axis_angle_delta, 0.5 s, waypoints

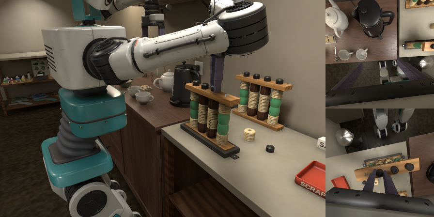R 413 -255 225, 0 0 -100, 42 91 0, 27. L 400 140 314, 0 0 -100, 0 -100 0, 128. Base. Camera -153 -771 443, 51 78 -37, 83 -56 -2

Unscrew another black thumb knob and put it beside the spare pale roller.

right position: -0.1 0.0 0.0; rotation: 0.00 0.01 1.00 59.8; gripper: 0.0
left position: 0.0 0.0 0.0
base: 0.0 0.0 0.0
